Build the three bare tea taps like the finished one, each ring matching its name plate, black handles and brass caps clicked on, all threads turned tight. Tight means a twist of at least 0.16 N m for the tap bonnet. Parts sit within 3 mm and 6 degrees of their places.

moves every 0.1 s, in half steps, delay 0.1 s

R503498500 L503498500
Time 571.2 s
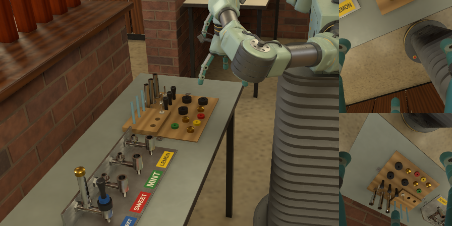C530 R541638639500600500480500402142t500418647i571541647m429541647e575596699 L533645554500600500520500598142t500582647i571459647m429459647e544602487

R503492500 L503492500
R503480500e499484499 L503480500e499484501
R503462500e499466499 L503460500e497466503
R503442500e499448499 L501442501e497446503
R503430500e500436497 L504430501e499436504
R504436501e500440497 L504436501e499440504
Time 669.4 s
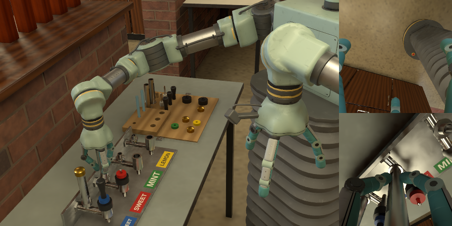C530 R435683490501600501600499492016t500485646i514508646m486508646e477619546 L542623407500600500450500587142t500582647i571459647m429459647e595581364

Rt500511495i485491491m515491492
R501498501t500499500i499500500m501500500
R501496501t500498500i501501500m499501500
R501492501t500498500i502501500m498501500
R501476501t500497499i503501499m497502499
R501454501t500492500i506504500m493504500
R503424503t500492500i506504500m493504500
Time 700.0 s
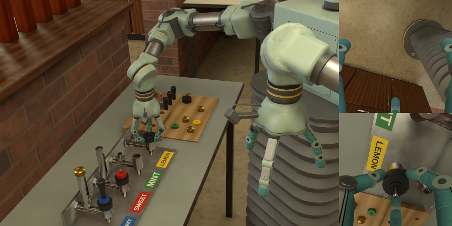C530 R468689537500600500418500558038t500474647i524513647m477514647e494613600 L542623407500600500450500587142t500582647i571459647m429459647e595581364

R501498501500632500500t500525487i467483479m532480479
R503498500501632501500
R503496500501634501500
R503496500501634501500m531482479
R503496500499634501500i469483480
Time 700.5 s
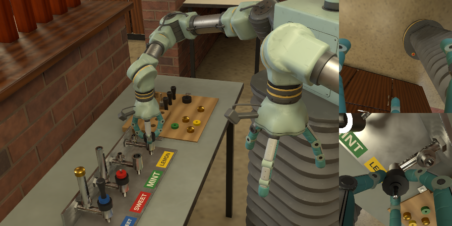C530 R467689537500600500502500600034t500475646i522512646m478513646e495616600 L542623407500600500450500587142t500582647i571459647m429459647e595581364

R503496500499632501500
R503496500500632500500
R503496500500632500500
R503496500500632500500
R503496500500632500500
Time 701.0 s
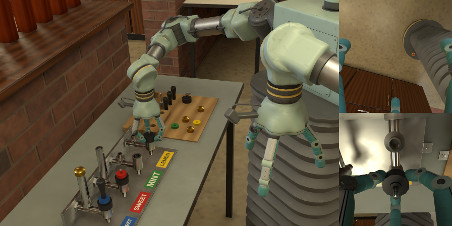C530 R467690537500600500584500555034t500475646i522512646m478513646e497620600 L542623407500600500450500587142t500582647i571459647m429459647e595581364

R503498500500634500500
R503498500500634500500
R503496500500634500500
R503496500500632500500
R503498500500632500500
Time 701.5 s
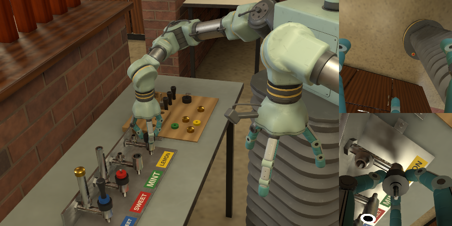C530 R467690537500600500592500461034t500475646i522512646m478513646e498624600 L542623407500600500450500587142t500582647i571459647m429459647e595581364

R503498500500632500500
R503498500500632500500
R503496500500632500500
R503498500500634500500i468484480m530481479
R501498499500634500500
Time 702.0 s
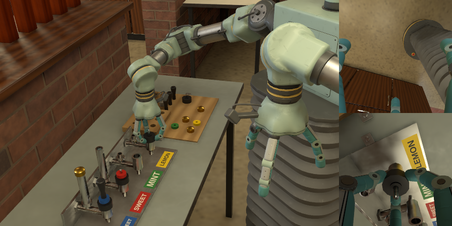C530 R467690537500600500520500402034t500475646i522512646m478513646e500630600 L542623407500600500450500587142t500582647i571459647m429459647e595581364

R501498499500626500500
R501496499500590500500
hold
hold
hold
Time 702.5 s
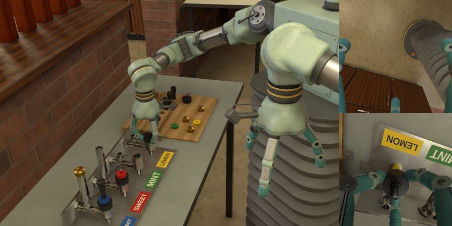C530 R467690537500600500445500416034t500475646i522512646m478512646e502635598 L542623407500600500450500587142t500582647i571459647m429459647e595581364

hold
R503496500500496500500t500513495i483491492m517490492
R503496500500494500500t500501500i499500500m501500500
R503496500500492500500t500498500i501501500m499501500
R503496500500484500500t500497500i502501500m498501500
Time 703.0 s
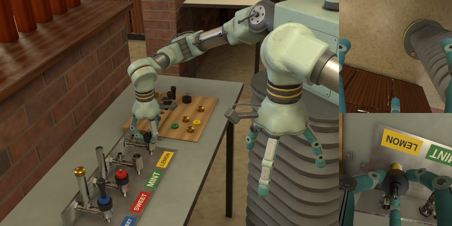C530 R467690537500600500446500416037t500474646i523513646m477513646e502635598 L542623407500600500450500587142t500582647i571459647m429459647e595581364

R503496500500448500500t500497500i503501500m498502500
R503496500500408500500t500495500i505502500m496503500
R501496501500378500500t500495500i505503500m496503500
R501496501500368500500
R503498500500364500500
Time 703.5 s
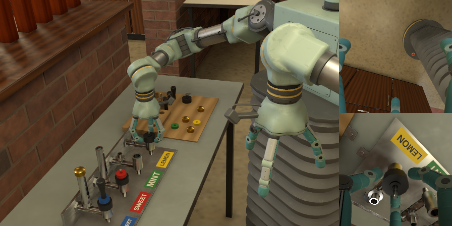C530 R467689537500600500497500400048t500468646i528516646m472516647e501632599 L542623407500600500450500587142t500582647i571459647m429459647e595581364

R503498500500364500500
R503498500500364500500
R503496500500364500500
R501496501500364500500
R503496500500362500500
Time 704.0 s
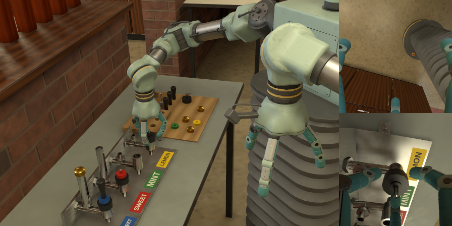C530 R467690537500600500582500443051t500467646i529517646m471516647e498625600 L542623407500600500450500587142t500582647i571459647m429459647e595581364

R503496500500364500500
R503496500500364500500
R503496500500364500500
R503498500500362500500
R503498500500362500500
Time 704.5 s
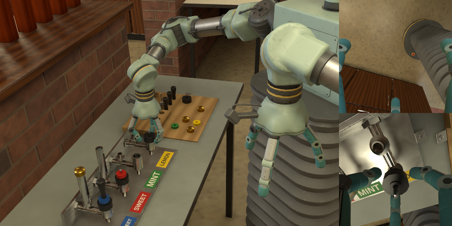C530 R467689537500600500592500539051t500467646i529517646m471516647e497620600 L542623407500600500450500587142t500582647i571459647m429459647e595581364

R503498500500364500500
R501496501500364500500
R501496501500364500500
R503496500500364500500
R503498500500364500500
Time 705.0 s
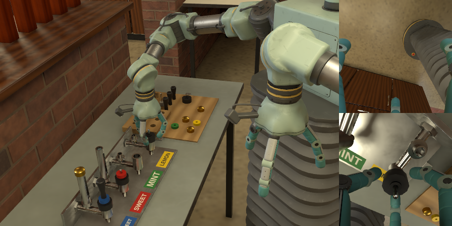C530 R467689537500600500516500599051t500467646i529517646m471516647e496616600 L542623407500600500450500587142t500582647i571459647m429459647e595581364

R503496500500364500500
R503496500500364500500
R503496500500362500500
R503498500500362500500
R503498500500362500500
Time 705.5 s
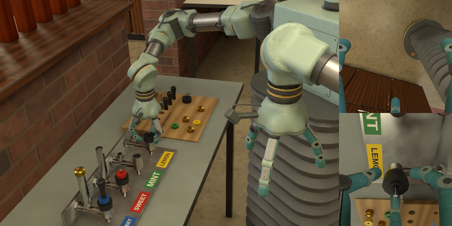C530 R467689537500600500426500567051t500467646i529517646m471516647e495613600 L542623407500600500450500587142t500582647i571459647m429459647e595581364

R501498501500372500500
R501496501500408500500
hold
hold
hold
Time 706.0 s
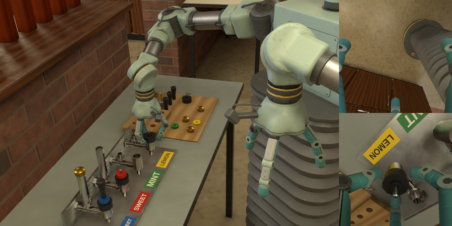C530 R467689537500600500400500503051t500467646i529517646m471516647e494611600 L542623407500600500450500587142t500582647i571459647m429459647e595581364

R501498499500500500500
hold
Rt500503500i497498500m504498500
R503498500500504500500t500504500i496498500
R503498500500506500500m504498500
R503498500500508500500t500504500i496498500m504498500
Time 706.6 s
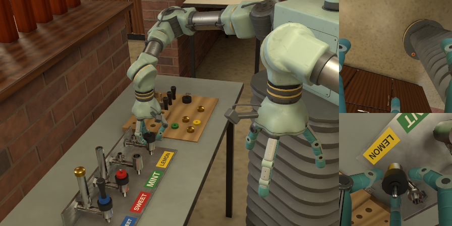C530 R467689537500600500400500503045t500470646i527515646m474515647e494611600 L542623407500600500450500587142t500582647i571459647m429459647e595581364

R503498500500516500500t500504500i496498500m504498500
R503498500500552500500t500504500i496498500m504498500
R503498500500592500500t500499500i496498500m500499500
R503498500500622500500t500504499i494497498m506495498
R503498500500632500500t500515494i482490491m519488490
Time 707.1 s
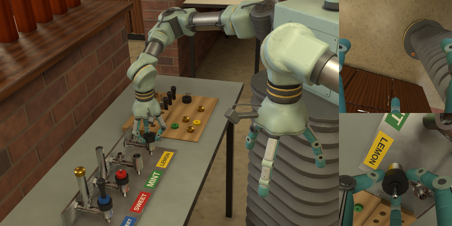C530 R467689537500600500407500537039t500472646i523513647m477514647e494612600 L542623407500600500450500587142t500582647i571459647m429459647e595581364

R503500500500636500500t500520491i477487487m524485486
R503498500500636500500t500518492
R503498500500636500500m522486488
R503496500500636500500i478488489
R503498500501638501500
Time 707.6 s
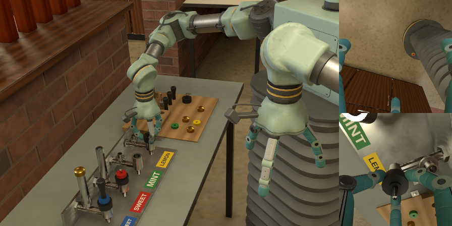C530 R467690537500600500480500598035t500474646i522512646m478513646e495615600 L542623407500600500450500587142t500582647i571459647m429459647e595581364

R503498500501638501500
R503498500500638500500
R503498500500636500500t500518492i477488487m523485486
R501498499500636500500
R501498499500636500500
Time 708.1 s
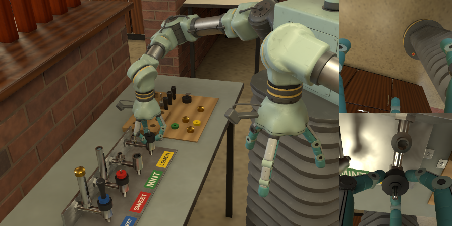C530 R467690537500600500572500569035t500474646i522512646m478513646e497619601 L542623407500600500450500587142t500582647i571459647m429459647e595581364

R501498499500638500500
R503498500500638500500t500520491i475487486m525484485
R501498499500636500500t500521491i474486485m526483484
R503496500500636500500t500523489i471484482m529481481
R501498499500636500500
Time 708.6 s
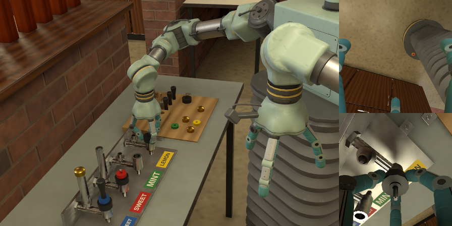C530 R467690537500600500597500476035t500475646i522513646m478513646e498623600 L542623407500600500450500587142t500582647i571459647m429459647e595581364

R503498500500638500500t500524488i470483481m530480480
R503498500500638500500
R503498500500636500500
R501498499500636500500
R501498499500636500500
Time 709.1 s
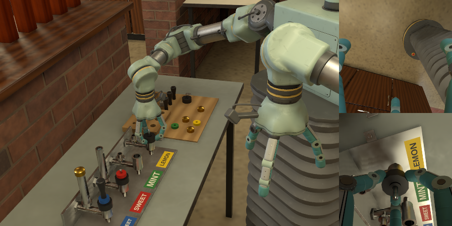C530 R467690537500600500532500405034t500475645i521512645m478513646e500629600 L542623407500600500450500587142t500582647i571459647m429459647e595581364

R503498500500638500500
R503498500500630500500
R503498500500592500500
R503496500500548500500
hold
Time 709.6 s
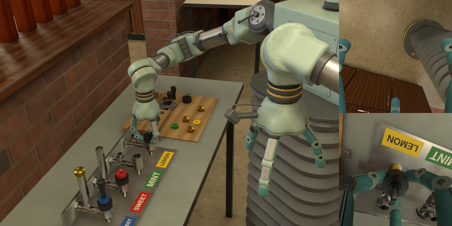C530 R467690537500600500447500415034t500475645i521512645m478513646e502635598 L542623407500600500450500587142t500582647i571459647m429459647e595581364

hold
R503498500500500500500
Rt500519491i477487487m524485486
R503496500500498500500t500507498i491495497m509494497
R503496500500494500500t500499500i501500500m499500500
R501496501500492500500t500498500i502501500m498501500
R501496501500484500500t500497500i503501500m498501500
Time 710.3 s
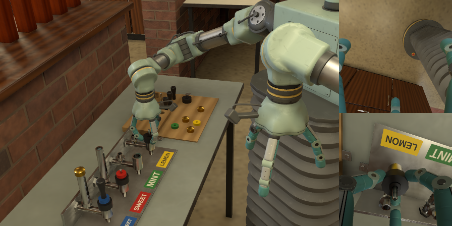C530 R467690537500600500446500416036t500473646i522513646m477513647e502635598 L542623407500600500450500587142t500582647i571459647m429459647e595581364

R501496501500450500500t500496500i503502500m497502500
R503496500500410500500t500495500i505503500m496503500
R503496500500380500500
R503496500500370500500m497502500
R503496500500368500500
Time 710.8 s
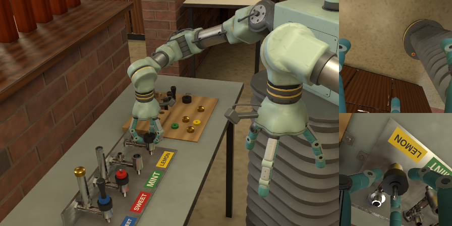C530 R467690537500600500486500401048t500467646i527516646m473516646e501632599 L542623407500600500450500587142t500582647i571459647m429459647e595581364

R503498500500366500500t500500501i501500501
R501498501500366500500
R501498501500366500500
R501496501500368500500
R503496500500368500500
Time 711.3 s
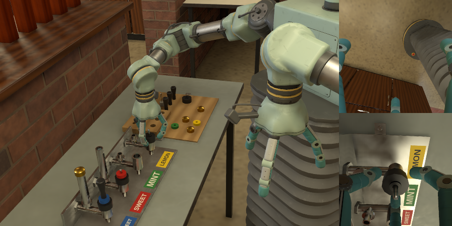C530 R467690537500600500575500433051t500467647i529517647m471517647e499625600 L542623407500600500450500587142t500582647i571459647m429459647e595581364

R503496500500366500500
R503496500500366500500
R503496500500366500500
R503498500500366500500
R503498500500366500500
